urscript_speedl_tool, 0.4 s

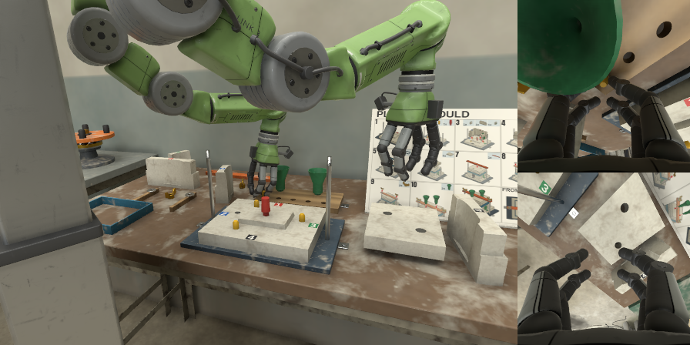R 286 187 604, 0 100 0, 89 0 46, 43, tips 18 -30 147, 18 30 146, -18 29 147, -18 -29 147. L -11 335 905, -19 98 -8, 40 0 -92, 12, tips 18 13 147, 18 -15 147, -18 -13 146, -18 13 146. Base. Camera 371, -1 29 96, 100 4 0

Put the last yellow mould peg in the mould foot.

speedl(in_tool([0.000, 0.000, 0.000, 0.00, 0.00, 0.00]), a=5) # right
rq_move(168) # right
set_thumb([0.000, 0.000, 0.000]) # right
set_index([0.000, 0.000, 0.000]) # right
set_middle([0.000, 0.000, 0.000]) # right
set_ring([0.000, 0.000, 0.000]) # right
speedl(in_tool([-0.007, 0.000, -0.024, 0.00, 0.00, 0.00]), a=5) # left
rq_move(232) # left
set_thumb([0.000, 0.000, 0.000]) # left
set_index([0.000, -0.003, 0.000]) # left
set_middle([0.000, 0.013, 0.000]) # left
set_ring([0.000, -0.013, 0.000]) # left
set_base([0.000, 0.000, 0.000])
